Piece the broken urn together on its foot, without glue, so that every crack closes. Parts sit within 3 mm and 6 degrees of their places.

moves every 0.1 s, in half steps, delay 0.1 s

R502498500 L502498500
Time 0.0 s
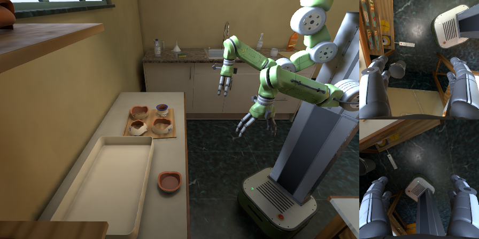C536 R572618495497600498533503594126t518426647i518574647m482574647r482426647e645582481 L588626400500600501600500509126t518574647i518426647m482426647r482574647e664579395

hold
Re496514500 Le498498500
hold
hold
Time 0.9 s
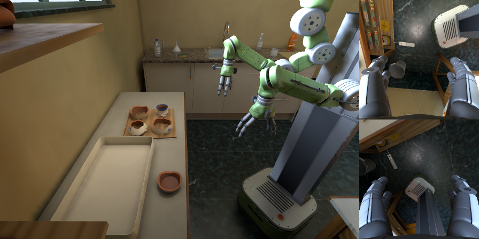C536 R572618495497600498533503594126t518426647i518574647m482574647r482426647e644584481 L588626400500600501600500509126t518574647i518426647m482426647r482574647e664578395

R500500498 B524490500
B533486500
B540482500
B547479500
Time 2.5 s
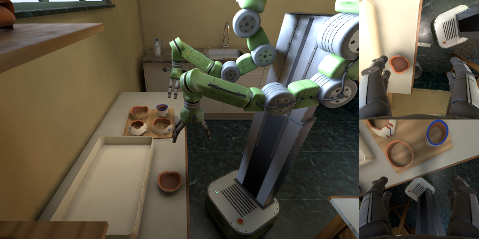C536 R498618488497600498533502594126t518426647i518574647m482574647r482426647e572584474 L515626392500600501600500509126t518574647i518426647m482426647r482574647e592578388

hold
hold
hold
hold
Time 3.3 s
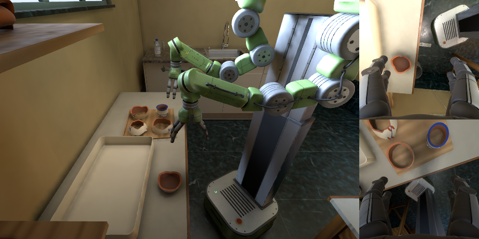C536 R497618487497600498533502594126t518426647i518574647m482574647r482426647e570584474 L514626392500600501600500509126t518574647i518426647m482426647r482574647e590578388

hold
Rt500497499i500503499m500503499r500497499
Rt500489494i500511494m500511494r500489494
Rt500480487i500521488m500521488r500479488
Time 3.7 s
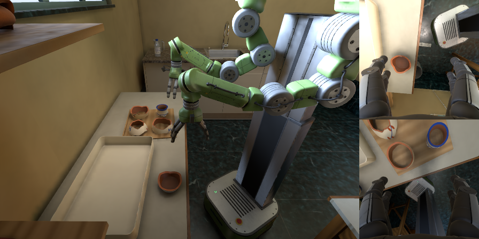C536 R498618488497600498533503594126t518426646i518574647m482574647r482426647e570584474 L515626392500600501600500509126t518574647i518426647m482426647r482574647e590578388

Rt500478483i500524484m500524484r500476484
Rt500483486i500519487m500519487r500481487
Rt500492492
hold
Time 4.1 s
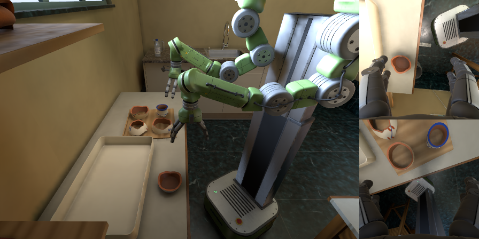C536 R498618488497600498533502594126t518402630i518598632m482598632r482402632e570584474 L514626392500600501600500509126t518574647i518426647m482426647r482574647e590578388

hold
R476498509500496502500t500501501i500499500m500499500r500501500 L511494479500496500500
R447496521500488506500t500507506i500492504m500492504r500508504e459490510 L520488457500492500500e506502494
R420494533499478512500t500512511i500487508m500487508r500513508 L531482438500486500500e525496481
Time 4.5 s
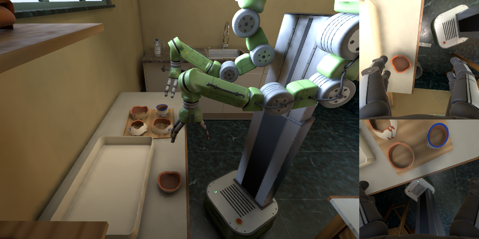C536 R496618488497600498532503595126t518400627i518602629m482602629r482398629e568584474 L515626391500600501599500510126t518574647i518426647m482426647r482574647e591578387

R400492540499472518500t500512510i500487508m500487508r500513508 L538482430500482500500e531490480
R390492544499466522500t500513509i500488508m500488508r500512508 L542480428500478500500
R386492546501462526500t500507504i500494504m500494504r500506504 L542478428500476498500
R386490546504460528500t500505503i500495503m500495503r500505503 L542476430500476498500
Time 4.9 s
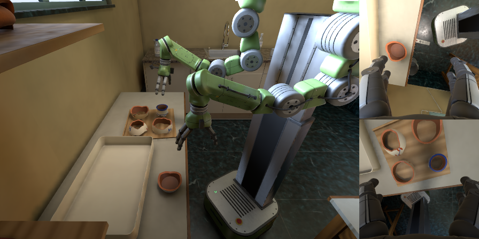C536 R476617496487599496513506599126t518414639i518588638m482588638r482412638e553583479 L522622377499600501597500522126t518574647i518426647m482426647r482574647e597578383

R388492544504462528500t500498499i500499500m500499500r500501500 L540478430498476498500
R388492544505466526500t500504502i500490505m500490505r500510505 L540480430498474500500
R394492542505472522500t500500501i500499501m500499501r500501501 L540480430500472500500
R420492533505480518500t500504501i500495502m500495502r500505502 L540480430500474498500
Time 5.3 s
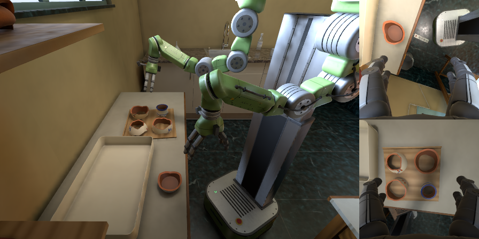C536 R451616506473596492485504599126t518417641i518582641m482582641r482418641e538581487 L530617363499600501592500539126t518574647i518426647m482426647r482574647e602576380

R447492523503488512500t500515506i500480507m500480507r500520507 L540480430498474498500
R474494509502494508500t500502501i500498501m500498501r500502501 L542480430498474500500
Rt500498500i500503500m500503500r500497500 L542478430500474500500e505496484
Rt500492497i500511496m500511496r500489496 L542478430500476498500e501496480
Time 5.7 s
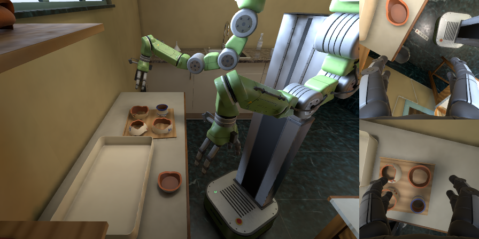C536 R438615511466594491475500597126t518427646i518569647m482569647r482431647e529577491 L538613348499600501583500556126t518574647i518426647m482426647r482574647e606574377

R504498500 L540478430500478498500
L540478428500480500500
L540480430498482500500
L533482442498486500500
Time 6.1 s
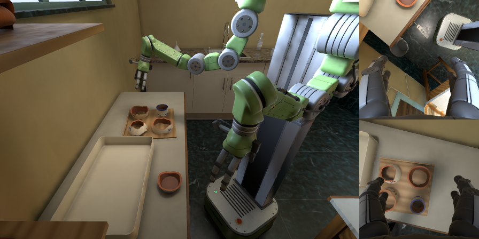C536 R438615511465593491475500597126t518420643i518580643m482580643r482420643e529578491 L546609333499600502572499569126t518574647i518426647m482426647r482574647e607573373

L526488458500490498500
L515492477
L508496492
L504498500498500500500
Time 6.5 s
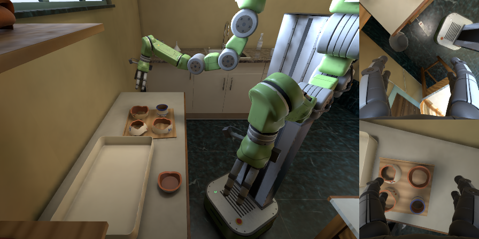C536 R438615511465593491475500597126t518419643i518580643m482580643r482420643e529578491 L551606324500600501567499575126t518574647i518426647m482426647r482574647e607570369

hold
hold
L502500500
hold
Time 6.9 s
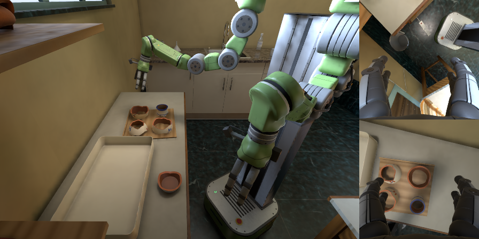C536 R438615511465593491475500597126t518419643i518580643m482580643r482420643e529578491 L551606324500600501566500575126t518574647i518426647m482426647r482574647e607570370

R504496498
R506496498
hold
Re504472500
hold
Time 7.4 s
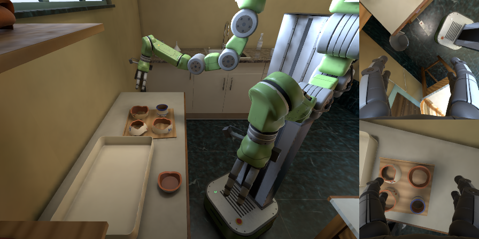C536 R438615511465593491475500597126t518419643i518580643m482580643r482420643e530578490 L551606324500600501567500575126t518574647i518426647m482426647r482574647e607570370

Re502476500
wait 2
R504500498 L504502500
R504510498 L504512500
R504524500e502504500 L504526498e496532496
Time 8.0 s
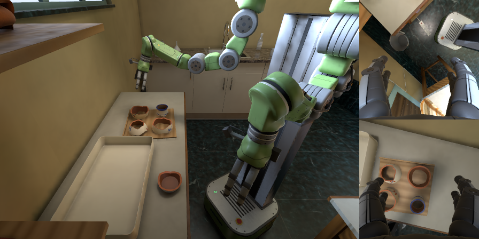C536 R438615511465593491475500597126t518419643i518580643m482580643r482420643e530577490 L551606324500600501567500575126t518574647i518426647m482426647r482574647e607570370

R502528500e502510500 L502530498e496538496
R502524500e500518500 L502528500e498532498
R502520498e498522500 L502524500e498524500
R504520500e498522500 L504522500e498522498
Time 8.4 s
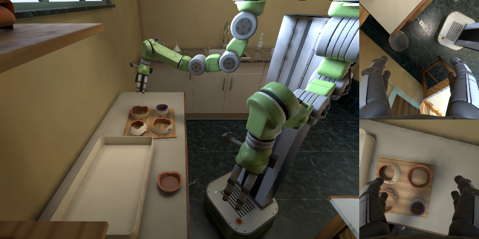C536 R438620511465593491475500597126t518419643i518580643m482580643r482420643e531580490 L551612324500600501567500575126t518574647i518426647m482426647r482574647e607577369

R504518500e498520500 L504518500e498520498
R504516500e498520502 L504518500e498518498
R502516498e496520500 L502518500e498518498
R502520498e498520500 L504522500e498522498
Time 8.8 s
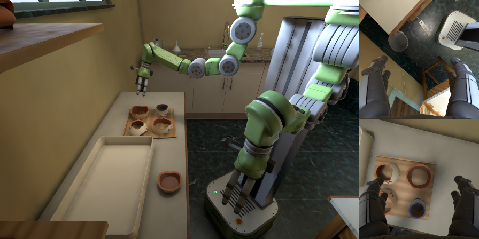C536 R438625511465593491475500597126t518419643i518580643m482580643r482420643e531584490 L551616324500600501567500575126t518574647i518426647m482426647r482574647e607581369

R502522500e498520500 L504522500e498524498
R504520500e498522502 L504522498e498522498
R504518500e498522502 L502520498e498520498
R504518500e498520500 L502520500e498520498
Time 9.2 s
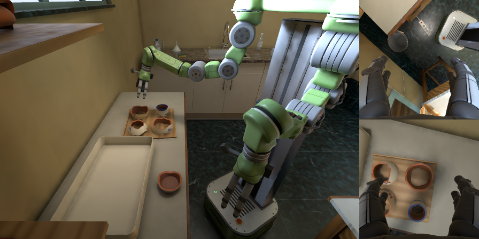C536 R438630511465593491475500597126t518419643i518580643m482580643r482420643e531589490 L551621324500600501567500575126t518574647i518426647m482426647r482574647e607586369

R502518500e498520500 L502520500e498522498
R502518498e498520500 L504520500e498522498
R502520498e498520500 L504520500e498522498
R504518498e498520500 L502520500e498520498
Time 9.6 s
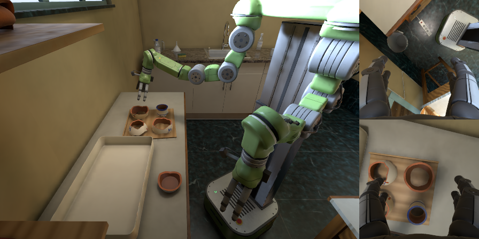C536 R438634511465593491475500597126t518419643i518580643m482580643r482420643e531593490 L551626324500600501567500575126t518574647i518426647m482426647r482574647e607590369

R504518500e498522502 L502520500e498520498
R504518500e498522502 L502520500e498520498
R502518500e498520502 L504520500e500520498
R502518500e498518500 L504520500e498520498
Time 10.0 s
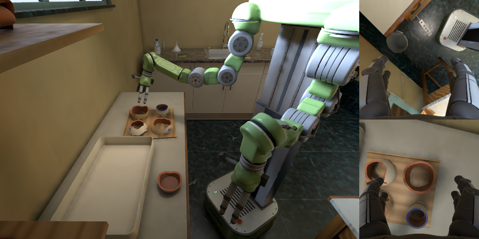C536 R438638511465593491475500597126t518419643i518580643m482580643r482420643e531598490 L551630324500600501567500575126t518574647i518426647m482426647r482574647e607595369

R502518500e498518500 L504518498e498520498
R504516498e498518500 L502518498e498518498
R504514498e498518500 L502516500e498516498
R502514500e498518502 L504516500e498518498
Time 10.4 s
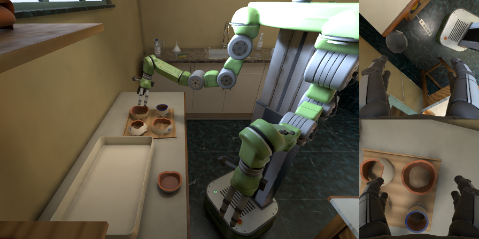C536 R438643511465593491475500597126t518419643i518580643m482580643r482420643e531602490 L551634324500600501566500575126t518574647i518426647m482426647r482574647e607599369

R502518500e498520502 L504520500e498522498
R502518500e498520502 L502520500e498522498
R504518500e498520500 L502520500e498520498
R502518500e498518500 L502520500e498518498
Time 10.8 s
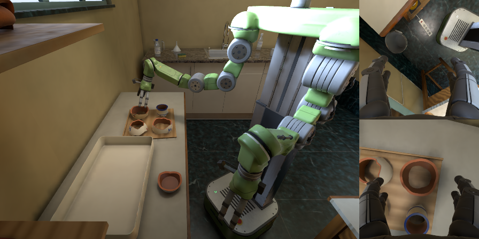C536 R438647511465593491475500597126t518419643i518580643m482580643r482420643e531606490 L551638324500600501567500575126t518574647i518426647m482426647r482574647e607603369

R502516500e498518500 L504518500e500518498
R504514498e498518500 L504516500e498516498
Re498514500 Le498510498
Re496508502 Le498504498
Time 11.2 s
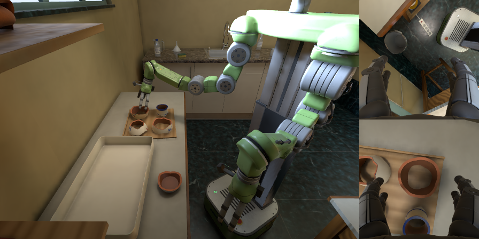C536 R438650511465593491475500597126t518419643i518580643m482580643r482420643e531610490 L551642324500600501567500575126t518574647i518426647m482426647r482574647e607607369

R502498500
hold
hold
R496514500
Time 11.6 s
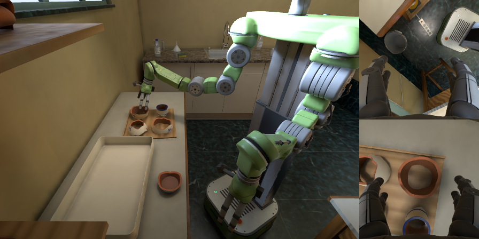C536 R438651511465593491475500597126t518419643i518580643m482580643r482420643e530611490 L551642324500600500567500575126t518574647i518426647m482426647r482574647e607607369

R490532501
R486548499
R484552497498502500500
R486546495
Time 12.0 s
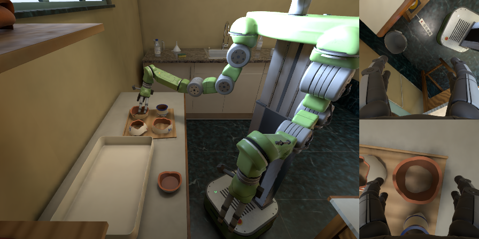C536 R436659511466594491475500597126t518419643i518580643m482580643r482420643e529612490 L551642324500600501567500575126t518574647i518426647m482426647r482574647e607607369

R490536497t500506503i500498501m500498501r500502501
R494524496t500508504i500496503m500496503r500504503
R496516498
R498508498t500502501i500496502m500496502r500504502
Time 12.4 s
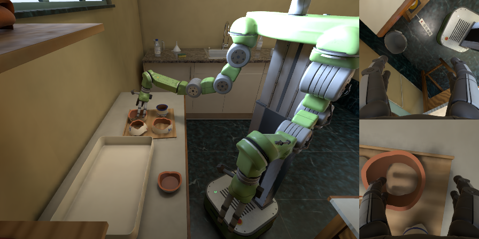C536 R433666510466593491476501597126t518426646i518578644m482578644r482422644e527614490 L551642324500600501567500575126t518574647i518426647m482426647r482574647e607607369

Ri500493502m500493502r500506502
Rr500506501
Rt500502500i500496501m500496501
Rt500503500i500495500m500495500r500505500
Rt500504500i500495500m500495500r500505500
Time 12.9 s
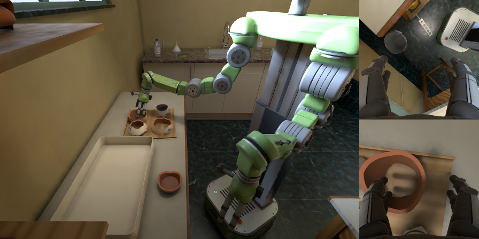C536 R433667510465593491476501597126t518428647i518571647m482571647r482429647e527614490 L551642324500600501567500575126t518574647i518426647m482426647r482574647e607607369

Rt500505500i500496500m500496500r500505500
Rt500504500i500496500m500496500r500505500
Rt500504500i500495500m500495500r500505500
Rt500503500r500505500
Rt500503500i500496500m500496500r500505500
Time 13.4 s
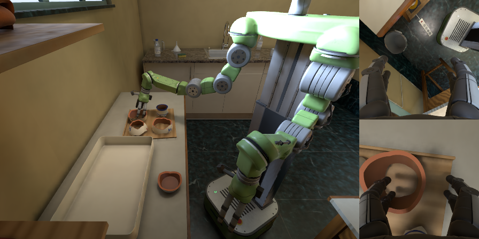C536 R433667510465593491476501597113t518434647i518564647m482564647r482437647e527614490 L551642324500600501567500575126t518574647i518426647m482426647r482574647e607607369

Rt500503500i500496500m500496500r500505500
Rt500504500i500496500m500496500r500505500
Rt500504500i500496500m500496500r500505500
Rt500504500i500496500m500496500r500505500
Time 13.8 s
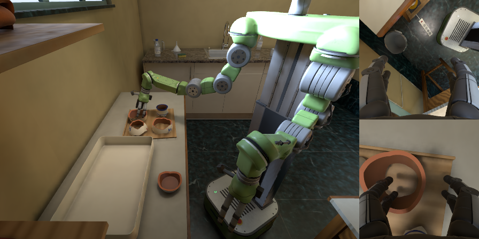C536 R433667510465593491476501597104t518438647i518559647m482559647r482443647e527614490 L551642324500600501567500575126t518574647i518426647m482426647r482574647e607607369

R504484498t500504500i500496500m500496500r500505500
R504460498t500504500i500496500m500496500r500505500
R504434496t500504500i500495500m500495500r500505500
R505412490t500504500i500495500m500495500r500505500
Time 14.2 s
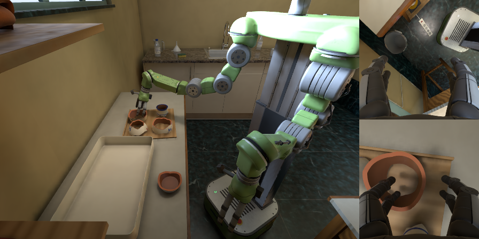C536 R433664510465593491476501597094t518444647i518554647m482554647r482449647e527613490 L551642324500600501567500575126t518574647i518426647m482426647r482574647e607607369

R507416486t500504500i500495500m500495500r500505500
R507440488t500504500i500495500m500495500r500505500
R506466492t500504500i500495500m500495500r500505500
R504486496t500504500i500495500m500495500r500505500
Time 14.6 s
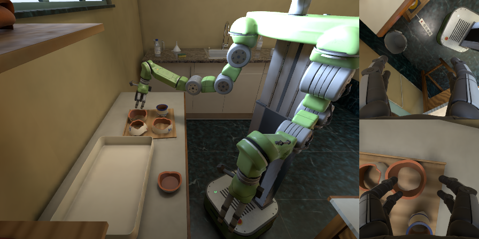C536 R434648508465593491476500597084t518449647i518548647m482548647r482455646e527609490 L551642324500600501567500575126t518574647i518426647m482426647r482574647e607607369

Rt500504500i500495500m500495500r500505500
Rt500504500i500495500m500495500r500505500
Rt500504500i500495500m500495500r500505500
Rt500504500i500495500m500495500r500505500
